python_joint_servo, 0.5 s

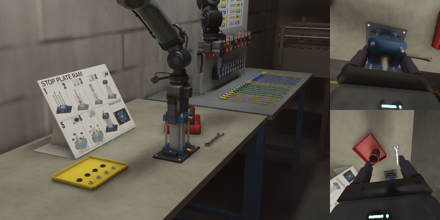R joints 82 63 -123 122 -56 -23 53, 304 -311 255, 0 0 -100, -100 1 0, 76. L joints 64 3 -121 87 -56 -24 -7, 302 -2 135, 0 0 -100, -1 -100 0, 86. Torso joints 712. Base. Camera -311 1336 564, 43 -86 -26, -89 -45 1
right.servo_j([1.437, 1.102, -2.155, 2.127, -0.973, -0.404, 0.924])
right.gripper.move(0.076)
left.servo_j([1.125, 0.054, -2.118, 1.510, -0.976, -0.414, -0.122])
left.gripper.move(0.086)
torso.move(0.712)
base.move(0.000, 0.000, 0.000)

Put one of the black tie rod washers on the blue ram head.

left.servo_j([1.146, 0.066, -2.101, 1.548, -1.003, -0.414, -0.099])
left.gripper.move(0.094)
